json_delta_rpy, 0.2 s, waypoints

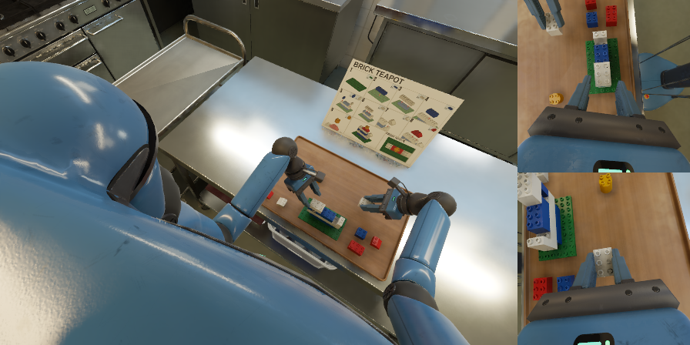R 572 -103 908, -3 62 -78, 100 4 0, 31. L 449 72 962, 1 -57 -82, -97 21 -15, 46. Base. Camera 86 38 1696, 41 28 -87, 57 -82 0

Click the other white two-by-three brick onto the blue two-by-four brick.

{"right": {"position": {"x": -37.6, "y": 29.1, "z": 20.3}, "rotation": {"roll": 0.4, "pitch": 0.2, "yaw": 0.1}, "grip": 0.00}, "left": {"position": {"x": -5.5, "y": 15.8, "z": -3.0}, "rotation": {"roll": 7.2, "pitch": -11.0, "yaw": -20.8}}, "base": {"forward": -0.1, "left": 0.2, "turn_left": 0.0}}
